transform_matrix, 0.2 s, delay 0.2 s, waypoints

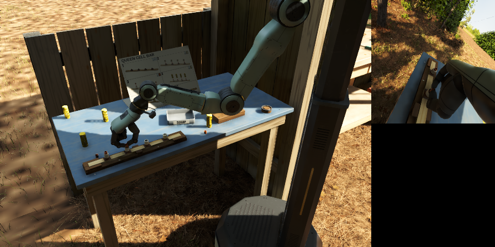R 627 333 894, 0 0 -100, 75 66 0, 0, tips 22 41 128, 25 67 131, 9 54 78, -13 51 69. Base. Camera -4 1171 1641, 33 -78 -53, -93 -38 -2
matrix: -0.660 0.751 -0.001 0.627 0.751 0.660 -0.002 0.333 -0.001 -0.002 -1.000 0.894; gripper: 0.000; thumb: 0.022 0.041 0.128; index: 0.025 0.067 0.131; middle: 0.009 0.054 0.078; ring: -0.013 0.051 0.069
base: 0.000 0.000 0.000

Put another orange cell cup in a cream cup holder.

matrix: -0.659 0.752 0.000 0.627 0.752 0.659 -0.002 0.332 -0.002 -0.001 -1.000 0.892; thumb: 0.022 0.044 0.127; index: 0.026 0.063 0.129; middle: 0.008 0.053 0.078; ring: -0.013 0.050 0.070
